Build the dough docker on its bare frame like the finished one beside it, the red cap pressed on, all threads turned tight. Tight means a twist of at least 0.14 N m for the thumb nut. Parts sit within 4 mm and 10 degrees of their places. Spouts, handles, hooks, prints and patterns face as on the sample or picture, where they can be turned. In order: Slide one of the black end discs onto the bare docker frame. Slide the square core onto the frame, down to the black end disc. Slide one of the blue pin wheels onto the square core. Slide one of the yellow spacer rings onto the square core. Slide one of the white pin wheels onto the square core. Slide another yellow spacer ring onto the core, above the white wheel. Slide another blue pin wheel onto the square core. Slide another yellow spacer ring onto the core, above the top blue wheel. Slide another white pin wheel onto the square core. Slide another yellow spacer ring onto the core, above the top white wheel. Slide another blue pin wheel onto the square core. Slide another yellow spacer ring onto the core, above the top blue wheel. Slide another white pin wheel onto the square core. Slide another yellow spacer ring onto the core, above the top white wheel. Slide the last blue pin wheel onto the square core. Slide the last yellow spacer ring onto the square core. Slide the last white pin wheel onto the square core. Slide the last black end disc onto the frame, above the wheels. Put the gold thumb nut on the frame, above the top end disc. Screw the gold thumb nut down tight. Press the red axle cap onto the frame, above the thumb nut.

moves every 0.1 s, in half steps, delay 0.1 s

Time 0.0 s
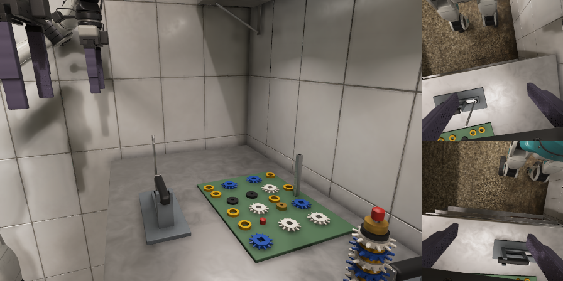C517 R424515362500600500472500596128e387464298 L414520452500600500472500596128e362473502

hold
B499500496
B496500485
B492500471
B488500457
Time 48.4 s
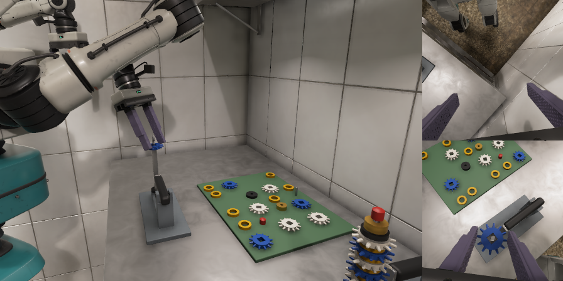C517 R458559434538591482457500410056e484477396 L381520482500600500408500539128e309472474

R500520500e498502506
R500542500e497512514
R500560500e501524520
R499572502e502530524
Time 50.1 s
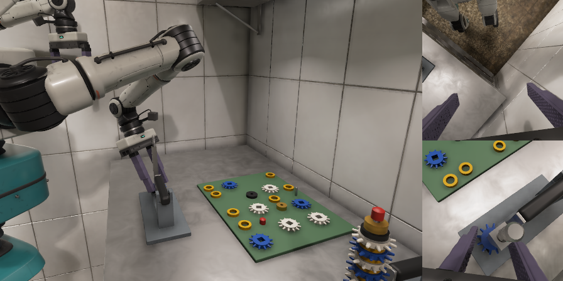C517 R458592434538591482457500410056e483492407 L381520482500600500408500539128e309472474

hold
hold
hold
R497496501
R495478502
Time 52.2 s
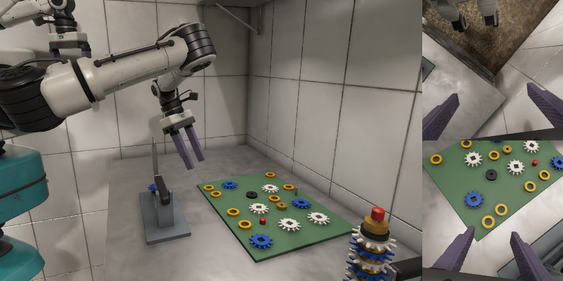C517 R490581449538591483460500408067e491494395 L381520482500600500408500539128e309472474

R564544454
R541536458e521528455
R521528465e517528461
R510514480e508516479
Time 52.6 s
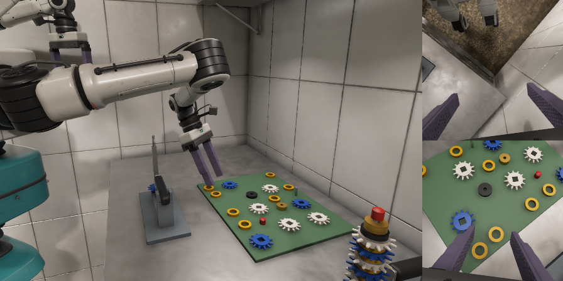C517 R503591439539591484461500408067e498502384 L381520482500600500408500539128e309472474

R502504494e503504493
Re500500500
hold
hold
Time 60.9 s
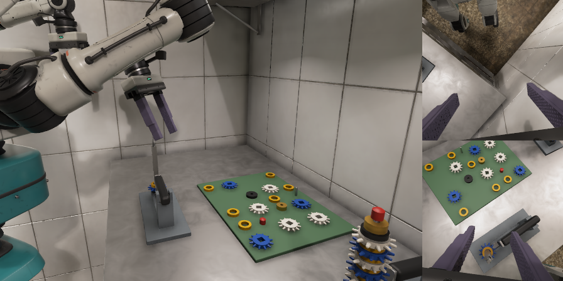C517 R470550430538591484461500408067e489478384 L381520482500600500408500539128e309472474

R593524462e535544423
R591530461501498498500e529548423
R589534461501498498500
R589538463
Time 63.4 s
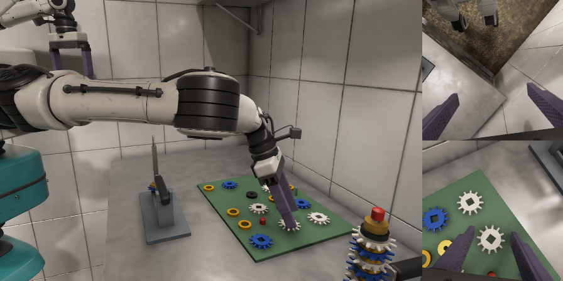C517 R551596395540591485466500406067e499514338 L381520482500600500408500539128e309472474

R498516499
hold
hold
hold
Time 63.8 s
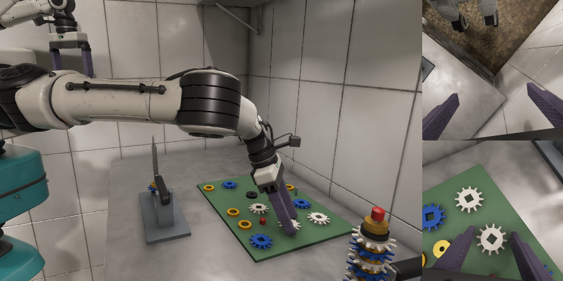C517 R551600395540591485466500406067e499514339 L381520482500600500408500539128e309472474

R500498500500498500485
hold
R500500500500500500500
hold
hold
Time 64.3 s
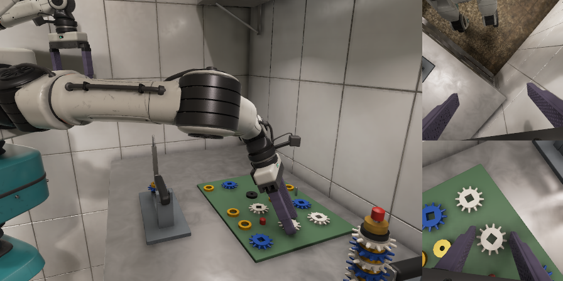C517 R551600395540591486466500406056e499514339 L381520482500600500408500539128e309472474

hold
R499490502
R497468501500502500500
R487444506500504500500
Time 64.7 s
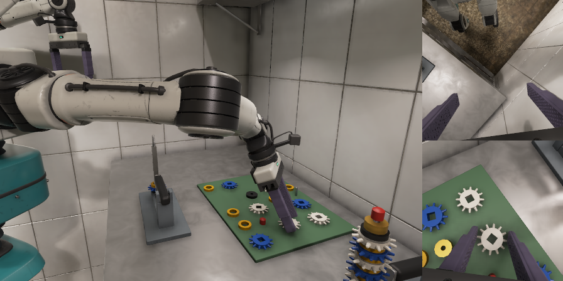C517 R551598396540591486466500406056e499514339 L381520482500600500408500539128e309472474

R467428513500506500500
R450426520500508500500
R439430526499508502500
R431438530499508502500
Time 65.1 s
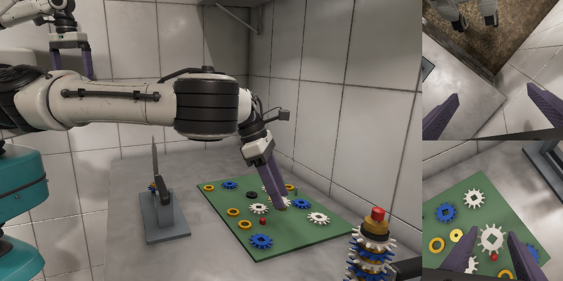C517 R543583399539591484462501408056e498514337 L381520482500600500408500539128e309472474

R426444532497510501500
R422448533497510501500
R419450534499510502500
R419454534500512500500
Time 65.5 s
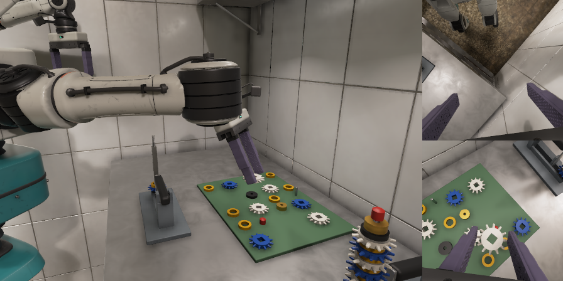C517 R526570406538590481455500410056e500510342 L381520482500600500408500539128e309472474

R417458535500512500500
R417460535499512502500
R417462535499512502500
R414464536499512502500
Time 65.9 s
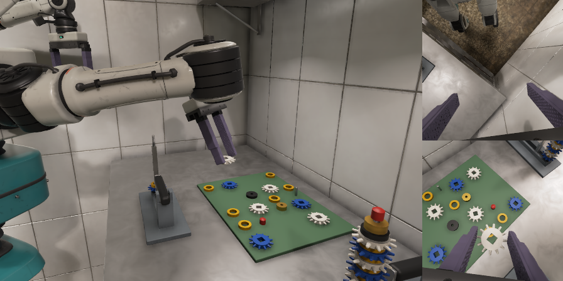C517 R510562412537590478449501414056e501503354 L381520482500600500408500539128e309472474

R413466538499510502500e489450569
R413468538499510502500e479430567
R414468536501510503500e471430566
R412470536501510503500e465434564
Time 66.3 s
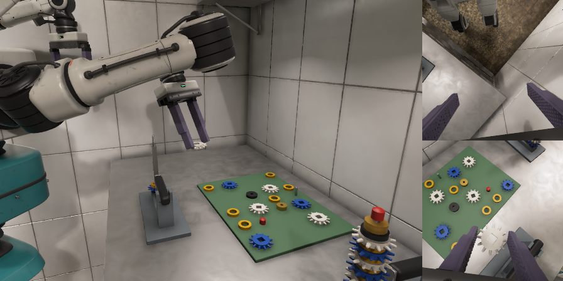C517 R488553422535590475441500419056e498492369 L381520482500600500408500539128e309472474

R411472537501510503500e461440564
R413476538500508500500e458452568
R413480538500506500500e458464568
R425490534e461476558
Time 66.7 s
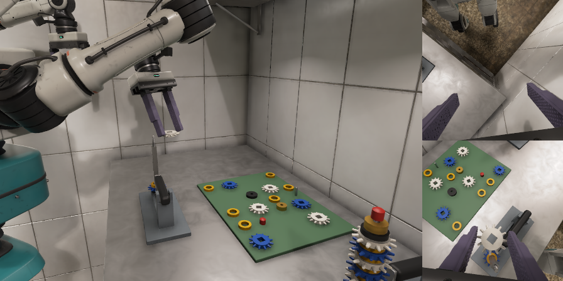C517 R471548428533590473436500423056e489478384 L381520482500600500408500539128e309472474

R444500524501502503500
R467506513
hold
hold
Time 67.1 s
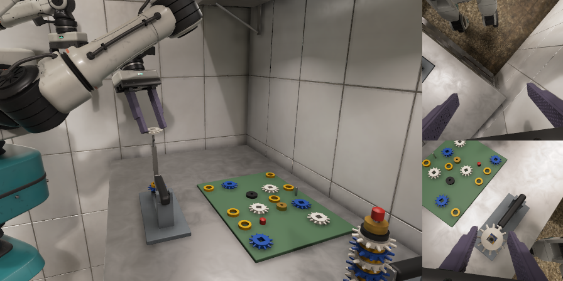C517 R458547434532591472435500424056e483475394 L381520482500600500408500539128e309472474

R500500500
hold
R500512500
R501532498
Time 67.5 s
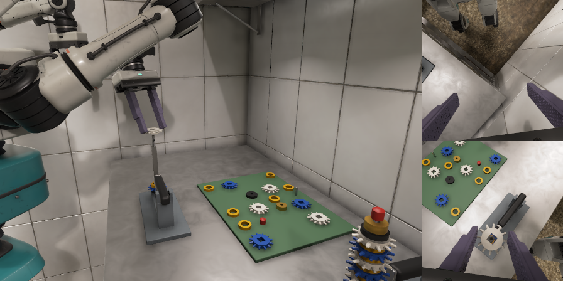C517 R458547434532591473434500424056e483475394 L381520482500600500408500539128e309472474

R501544498
R502546501
R500538500
R500524500
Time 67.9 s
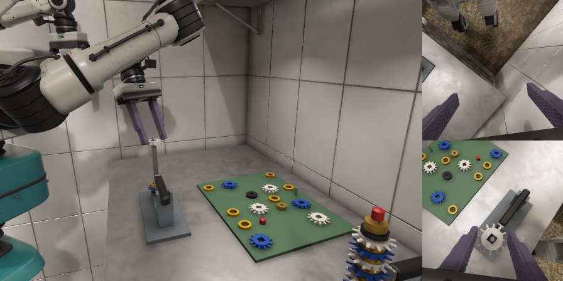C517 R458557434532591472434500424056e484479396 L381520482500600500408500539128e309472474

R500512500
R500506500
hold
hold
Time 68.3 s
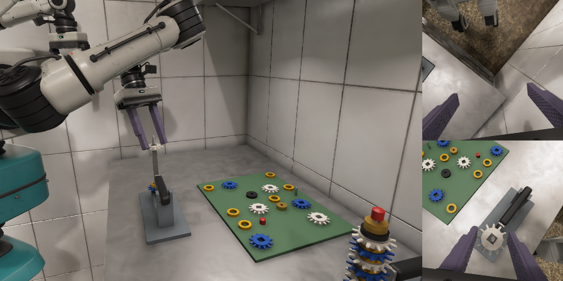C517 R458559434532591472434500424056e484480397 L381520482500600500408500539128e309472474

hold
R500524500e497504507
R500550500e499514515
R500570500e504528518
R500582500e502536522
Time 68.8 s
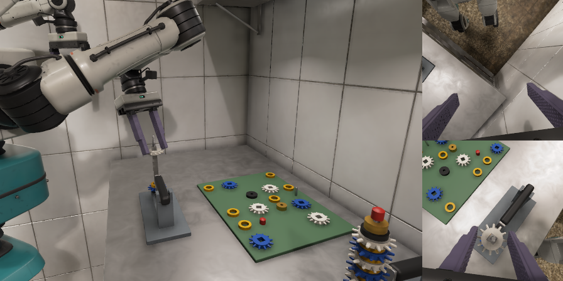C517 R458565434532591472434500424056e484482399 L381520482500600500408500539128e309472474

R500584500e502538524
R500578500e500538523
R500560500
R500540500
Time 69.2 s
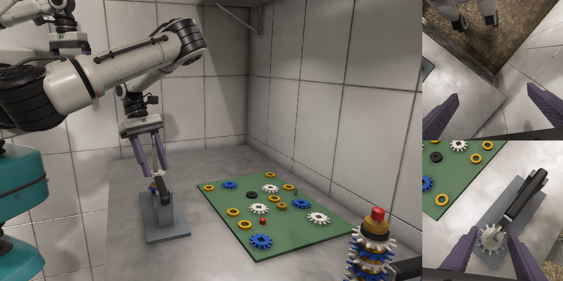C517 R458583434532591472435500424056e484490404 L381520482500600500408500539128e309472474

R500518500
R500504500
hold
hold
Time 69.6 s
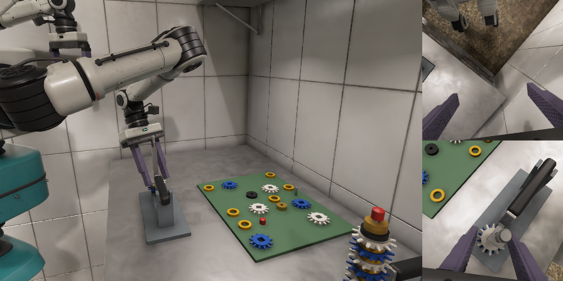C517 R458588434532591473434500424056e485493405 L381520482500600500408500539128e309472474

R500502500500500500511
hold
hold
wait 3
R494488504
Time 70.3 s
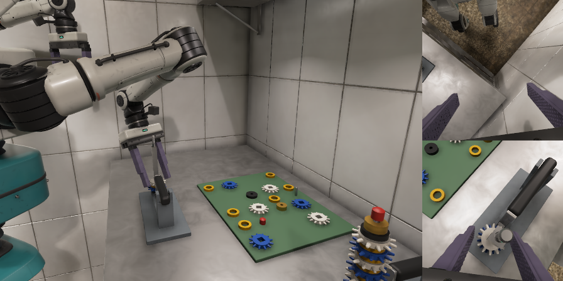C517 R458588434532591473435500424067e485493405 L381520482500600500408500539128e309472474

R487472512
R476464530
R465466555
R477478574500498500500e457494546
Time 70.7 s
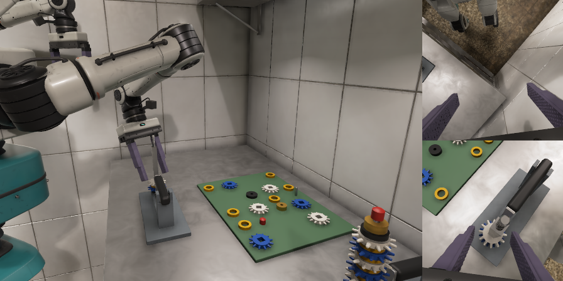C517 R455583437532591473435500424067e482491407 L381520482500600500408500539128e309472474

R507492584500496500500e464502538
R545502574500494500500
R576510554500492500500
R593516532502492501500
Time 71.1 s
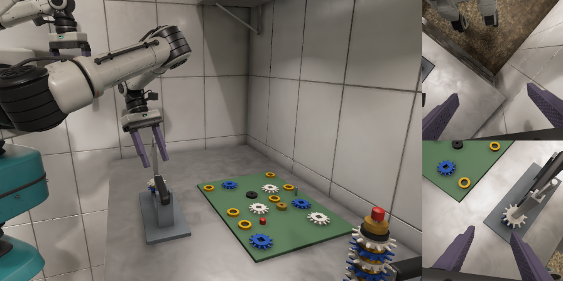C517 R456580454532591473437499423067e475492415 L381520482500600500408500539128e309472474

R600518514503492499500
R599520497501492498500e534510466
R597522485500492500500e534504461
R592526477500492500500e541518453
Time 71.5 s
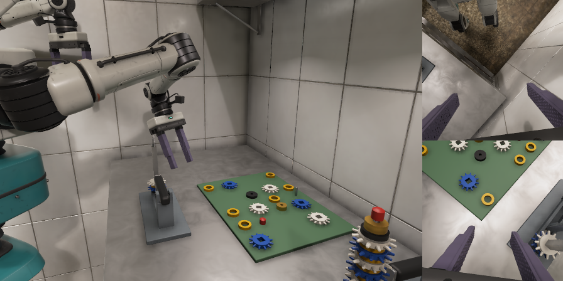C517 R475584458534591475441500420067e481496410 L381520482500600500408500539128e309472474

R585528466501494498500e546532447
R569530459501496498500e538524450
R542526462
R519516473
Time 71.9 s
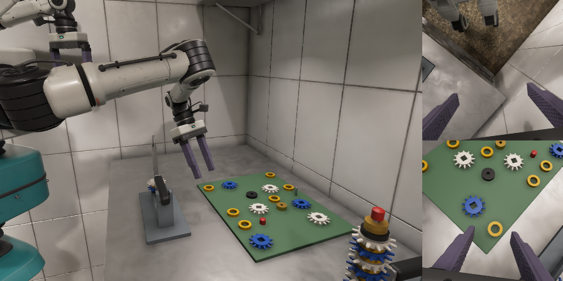C517 R496590451535591476445499417067e490500400 L382520482500600500408500539128e309472474

R505508487
hold
R500500500
hold
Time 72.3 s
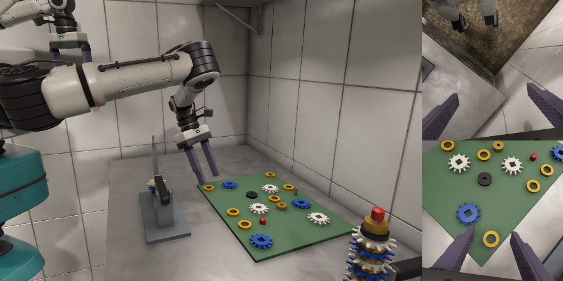C517 R498593447535591477445500416067e492501397 L381520482500600500408500539128e309472474

R500508500500500500477
R500526500
R500536500e503530503
R499534502e504532500
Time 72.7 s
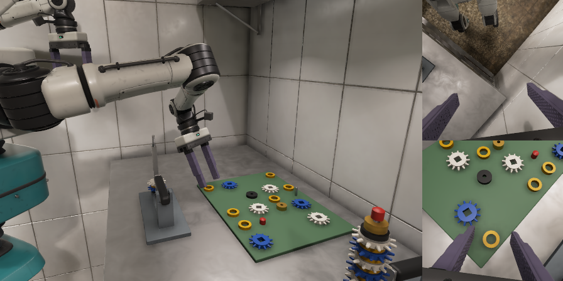C517 R498596447535591476445500416067e492503397 L381520482500600500408500539128e309472474

R500522500
R500510500
hold
hold
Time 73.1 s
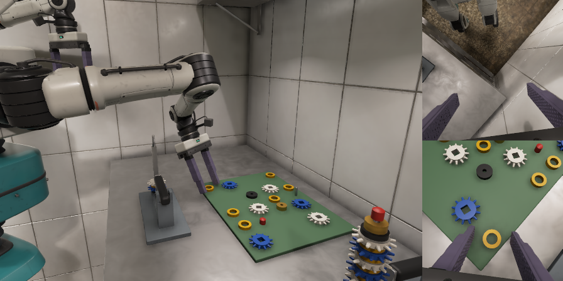C517 R498600447535591477445500416064e493507398 L381520482500600500408500539128e309471474

hold
hold
hold
R500498500500500500485
hold
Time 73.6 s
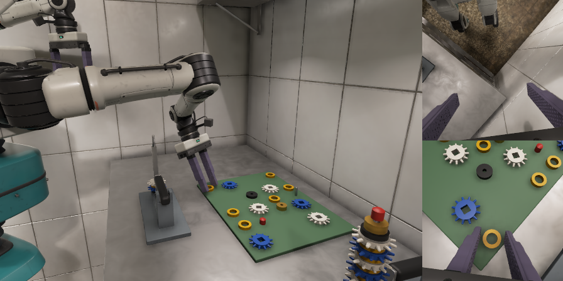C517 R498600447535591477445500416035e493507398 L381520482500600500408500539128e309471474

R500500500
hold
R500488500500500500496
R500468500
R493444495
